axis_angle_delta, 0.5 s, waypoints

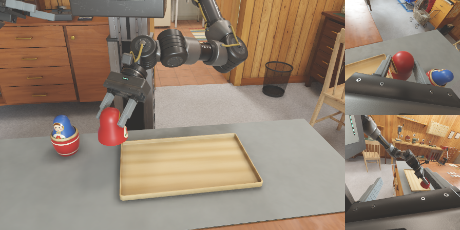R 378 -168 1109, 5 98 -17, 92 2 40, 110. L 626 71 910, 75 -34 -57, -42 -91 0, 55. Camera 1201 239 1292, -84 -2 -54, -3 100 2

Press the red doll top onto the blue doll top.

right position: 0.0 0.0 0.0
left position: -6.1 -16.1 3.0; rotation: -0.01 0.03 -1.00 10.3; gripper: 4.5
